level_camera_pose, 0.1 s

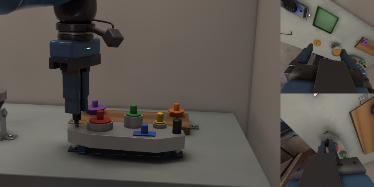R -113 206 777, 0 100 0, 43 0 90, 15. L -424 21 935, 0 100 0, 98 0 18, 94. Camera 293, 1 23 97, 100 -3 0
R472552444500600500543500590015 L394505484500600500598500518094

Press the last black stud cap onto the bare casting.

R472554444500600500543500590000
